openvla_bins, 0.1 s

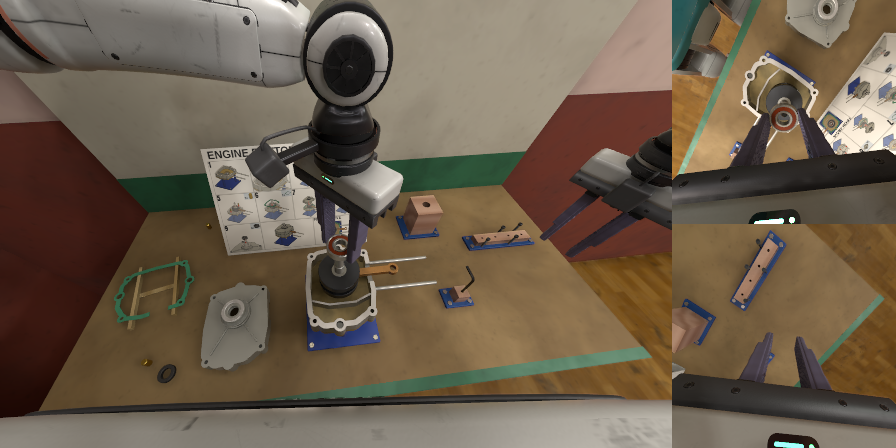R 442 34 439, 0 64 77, 56 64 -53, 36. L 8 33 371, 0 63 78, -72 -54 43, 45. Base. Camera 550, 0 -63 -77

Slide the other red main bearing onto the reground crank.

128 128 128 128 128 128 73 128 131 131 128 128 128 71 128 128 128
